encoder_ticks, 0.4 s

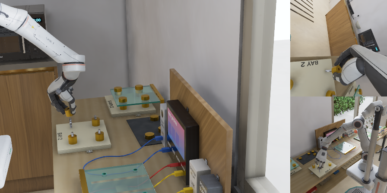R joints -29 14 120 -107 -63 44, 408 371 107, 26 28 -92, -73 68 0, 26, tips 21 41 176, 34 87 177, 9 89 178, -14 61 79, -31 60 72. Torso joints 510. Base. Camera 459 -1535 829, 14 93 -34, 99 -16 -3
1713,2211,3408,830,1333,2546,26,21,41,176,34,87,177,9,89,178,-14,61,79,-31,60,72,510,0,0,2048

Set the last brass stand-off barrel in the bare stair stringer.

1719,2262,3350,821,1264,2628,11,24,72,166,31,72,173,8,74,171,-14,61,79,-31,60,72,510,0,0,2048
